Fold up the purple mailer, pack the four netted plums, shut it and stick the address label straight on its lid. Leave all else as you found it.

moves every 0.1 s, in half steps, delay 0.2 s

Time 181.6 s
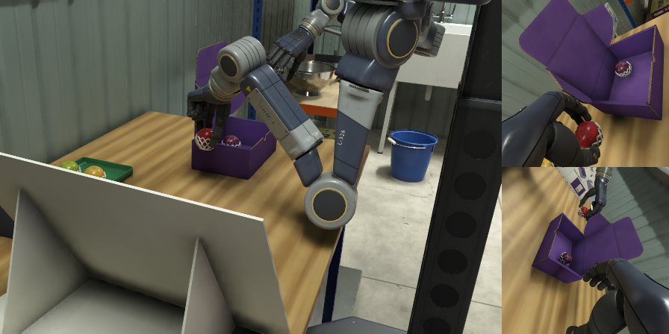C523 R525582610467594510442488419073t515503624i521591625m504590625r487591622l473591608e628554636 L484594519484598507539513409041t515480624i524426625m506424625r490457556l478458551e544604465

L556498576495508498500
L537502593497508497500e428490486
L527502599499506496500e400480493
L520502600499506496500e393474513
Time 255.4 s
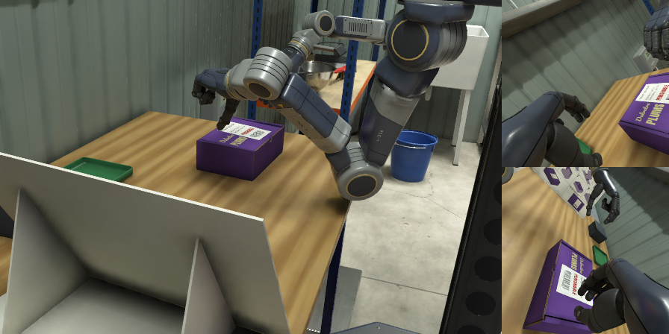C523 R519590577475597497440482422017t515531624i521563626m504563625r488563622l472565609e610553640 L484579513472587542547550427057t514489625i524418625m506417625r490460566l478461559e558600492

R519488537507504501500t500495500i500505500m500505500r500505500l500505500
R518488538506504504500t500497500m500503500l500503500
R518488538506502504500t500494500i500506500m500506500r500505500l500505500
R519488537505502502500t500497500i500503500m500503500r500503500l500503500e533490497
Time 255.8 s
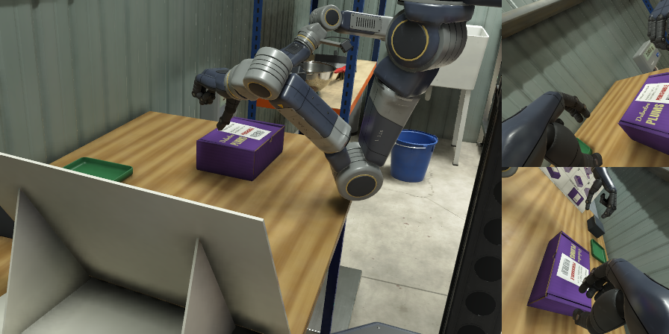C523 R523587586473596502439485422027t515526624i521568626m504568625r488568622l473570609e618551640 L484579513472587542547550427057t514489625i524418625m506417625r490460566l478461559e557601493

R519490537505504502500t500494500i500505500m500506500r500505500l500506500e535488497
R519490537506504504500t500497500i500503500m500503500l500503500
R518488538506504504500t500494500i500505500m500505500r500506500l500505500
R518486538505502502500t500497500i500503500r500503500l500503500
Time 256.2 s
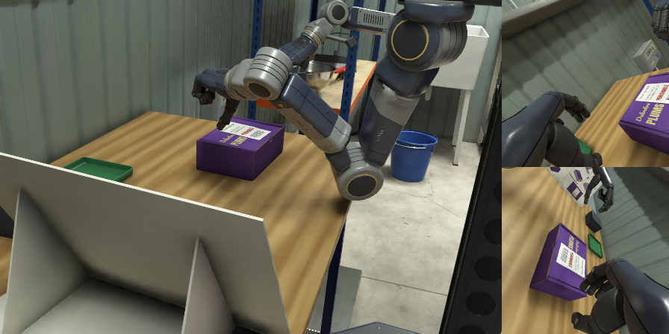C523 R527585595471595507437486423038t515521624i521573626m504574625r488574622l473576609e627550639 L484579513472587542547550427057t514489625i524418625m506417625r490460566l478461559e558600492

R518488538507502501500t500494500i500505500m500505500r500505500l500505500
R518490534507504501500i500504500l500504500
R512492519
hold
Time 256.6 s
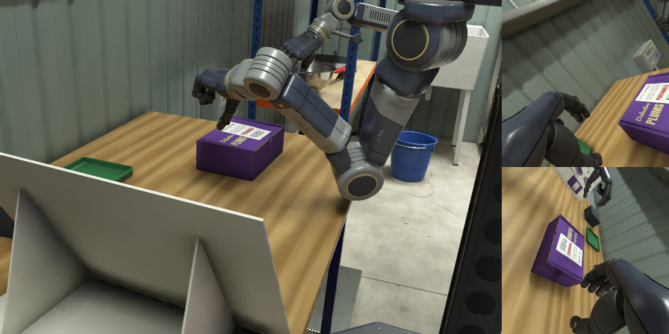C523 R530582604469594512436488424048t514515624i521578626m504579625r488579622l473581610e634550637 L484579513472587542547550427057t514489625i524418625m506417625r490460566l478461559e558600492

hold
hold
hold
R493502488498498501500t501502500i500499500r500498500l500498500e489496504 L493480462497486493500t501500500
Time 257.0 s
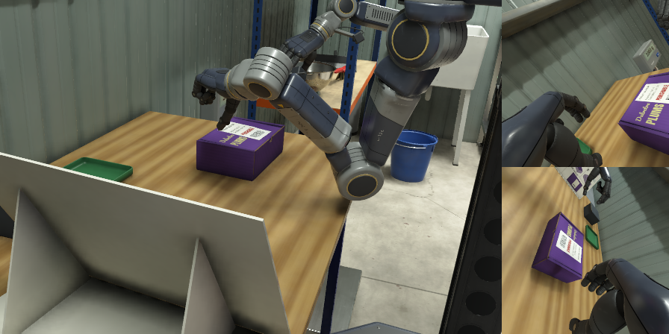C523 R531582606469594513435489425052t514513624i521580626m504580625r488580622l473583609e636550637 L484579513472587542547550427057t514489625i524418625m506417625r490460566l478461559e558600492

R485504478497498499500t501508500i500496500m500498500r500496500l500496500 L485460426492472486500t501499500m500501500
R481506473497498497500t500504500m500496500l500498500 L481454415490468485500
R480504471495498498500t500508499i500496499m500497499r500496500l500496500 L482456417490468485500t500499500
R485504474496498500500t501518496i499490498m500494498 L485458424490472487500i500501500e423476460
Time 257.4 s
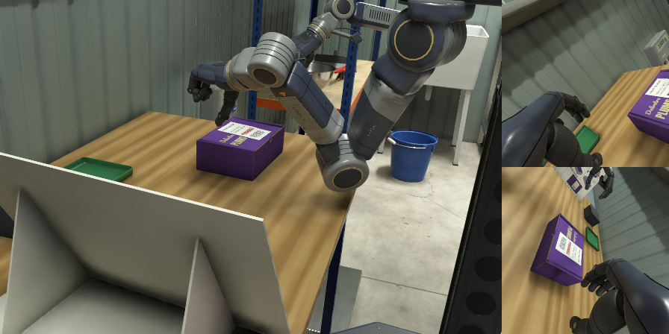C523 R529582603469595511436488424046t515517624i521578626m504579625r488578622l473580609e633549638 L482574503473590535560544433057t515489624i524417625m506418625r490460566l478461559e550597495

R489502478497498499500t500502500i500498500m500499500 L486462434491476489500e445498406
R490502480497498499500t501507499i500495500m500497500r500497500l500497500 L488468438494478490500t500499500m500501500e462504378
R487502479497498499500t499493502i500501501m500498501 L488468438494478490500e469496368
R487504479497498497500t500502500i500498500m500499500 L486468439494476490500e473482369
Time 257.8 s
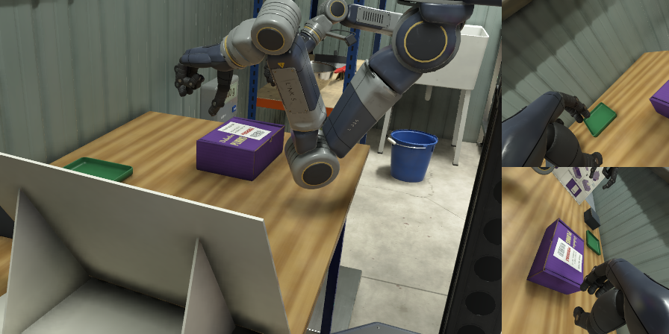C523 R525583598471595507437487423031t515527623i521572625m504575625r488575622l473577609e628550639 L478565487476594523576533444055t515488624i524418625m506418625r490460566l478461559e534592486

R485504480497498497500t500496501m500499500r500497500l500499500 L485466435493474488500i500501500e476468370
R485504478496498500500t500502500i500498500l500497500 L483462425492472486500e479450368
R483504474496498500500t501510498i500494499m500497500r500496500l500495500 L484462418492468486500t500497500i500501500m500501500e489440375
R482506473495496498500t500501500i500498500m500496500 L485466415493466488500t500499500e496438394
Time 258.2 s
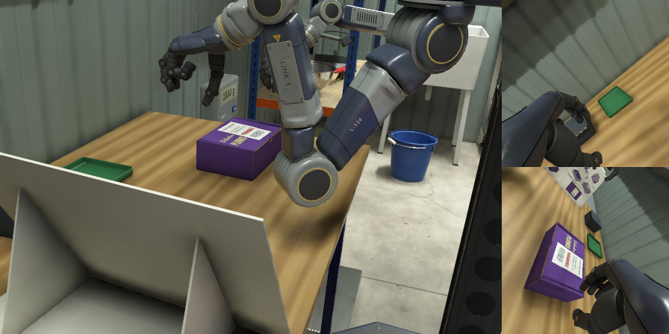C523 R522585594472596505438486423031t515526624i521570625m504573625r488571622l473575609e622550640 L475558473482597514588522458054t515488625i524419625m506419625r490460566l478461559e527588457

R483506474497496497500t500500501i500497501m500496501r500496500l500496500 L484470418495466487500t500498500i500501500m500501500e501442411
R483506474497498497500i500499501m500496501 L485474424497466488500t500501500e504446429
R483504474495498498500t500501501i500496500m500496500r500496500l500496500 L484478427498464490500t499500500e506454446
R483504474495498498500t500501500i500498500m500499500 L484482429501464491500t499500500e506460457
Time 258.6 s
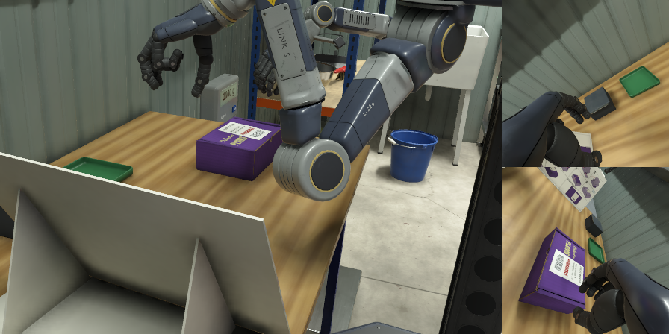C523 R518586588474597501440484422024t515528624i521566626m504569625r488567622l473569609e616550640 L472551454490599505598511481052t515486625i524420625m506420625r490460566l478461559e526575433

R484504476496498500500t501511497i500493498m500497499r500496500l500496500 L487486430501464491500e511464459
R484506476496498500500t500502500i500499500m500497500 L487490430501464491500e519462456
R483506474495496498500t500509498i500495499m500497499r500496500l500496500 L488492432501464493500t501499500i500501500m500501500e524460454
R483506474t499497501i500500501m500498500 L488496434503464492500e525458455
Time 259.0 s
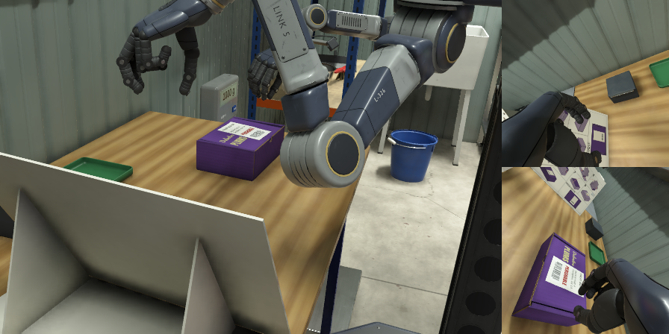C523 R514587582475597497441482422014t516534623i521561625m504565625r488563622l473565610e609551640 L468548438497600504600503508052t514486625i524420625m506420625r490460566l478461559e528566422

R483506474497498497500t499501501i500497501m500496501r500496500l500496500 L489496435504464494500e526456457
R483506474495498498500t499500501i500497500 L489496435504464494500e526454462
R482510473495498498500t500503501i500494500m500495500r500494500l500494500 L489496435503464492500e523452467
R481516469495498498500t500504500i500494500m500494499r500494500l500494500 L489496435503464492500e517450474
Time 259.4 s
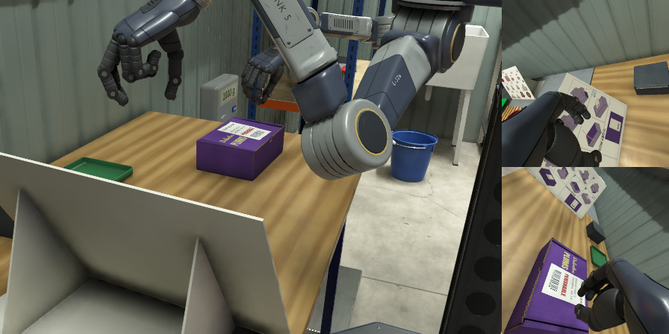C523 R510589576478597493442481421011t515534624i521559626m504561626r488559622l473561610e602552639 L465547424501600506593496535050t515486625i524421625m506421625r490460566l478461559e534557412

R483524468t500505500i500495500m500494499r500494500l500494500 L488496434504464494500e507460484
R488530470498498501500t500505500i500496500m500495500 L488494434502464495500e499466492
R491534473498498501500t500505500m500495500 L489496435501464493500t500497500i500501500m500501500
R494536474t501511496i499492497m500497499 L490496437503464492500t500493499i500504499m500503499r500500498l501500499
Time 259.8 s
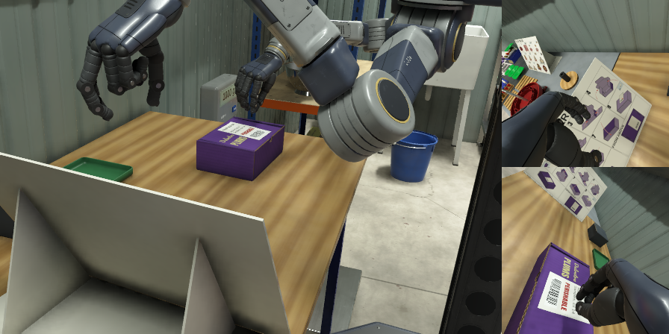C523 R506593570480597490442480421001t515539624i521553626m504555625r488552622l473555610e595554637 L463547411505599510582490557050t515486625i524421625m506421625r490460566l478461559e537546406

R497534482t503525489i499485494m501494497 L490496437503466492500t500498500i500501500m500501500r499500500l501500500
R499526492t504527487i499484493m501494497e493508494 L489494435501466493500t500502500
R501520497t503520491i498487494m500495498 L489494435501464493500t500503500r500500501l500500501
R504518499t502509496i496493497m500497499 L491496435502464495500
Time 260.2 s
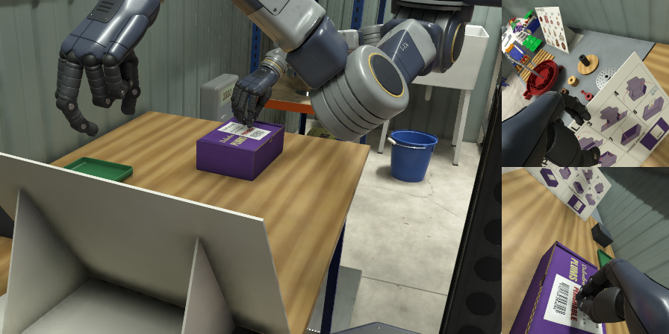C523 R504601564480597489443479420000t515545623i523551626m504551624r488551622l473553610e592558635 L459546394508598515560483578044t515482624i524423625m506422625r490460565l479461559e535539406

R504516500t500497501i497501500m500499500 L492496449502470495500
Rt502496501i500501501m501500500 L497498475
Rt502497500i501502501m500500499 L499498496
Rt502503499i500499500m500498499
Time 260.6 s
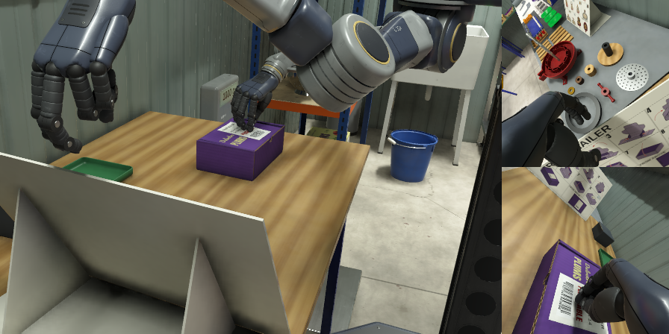C523 R504603564479597489443478421000t512547622i521548625m504552626r488551622l473553610e592560634 L457545382509598520539478589047t515484624i524422625m506422625r490460566l479461560e529531409

Rt504518492i499491496m500494497
R503512501t507530483i498484491m501490495
Rt507529483i497484491
Rt507529482i497483490m502489494 L503496503
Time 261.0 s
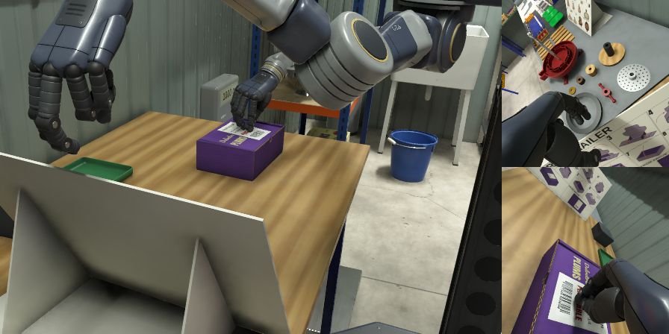C523 R504603564479597489443478421000t512548621i522547625m503552625r488551622l473553610e592560634 L457546382509598519539479590047t515484624i524422625m506422625r490460566l479461560e529530410

L504496505
hold
Rt507525484i499485493m502489495
Rt505518489i499489495m501491496
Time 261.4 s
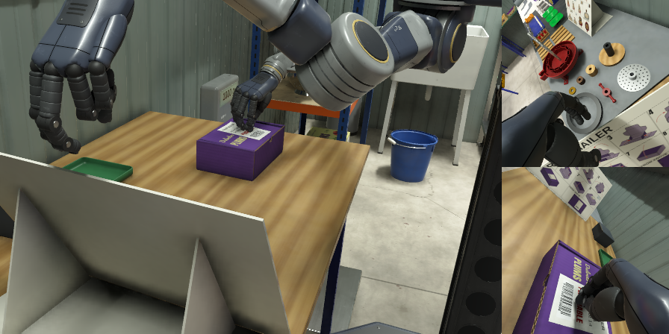C523 R504603563479597488443478421000t512552621i521546624m503553625r488551622l473553610e592560634 L457545382509598519539479590047t515484624i524422625m506422625r490460566l479461560e529531409

R502508506t503510494i501494498m500494498
R501488508t503503497i503499500m500496499
R504462509t502498500i503501501m500498500
R511444517503502501500t500495500i502503501m501500500r500501500l500501500
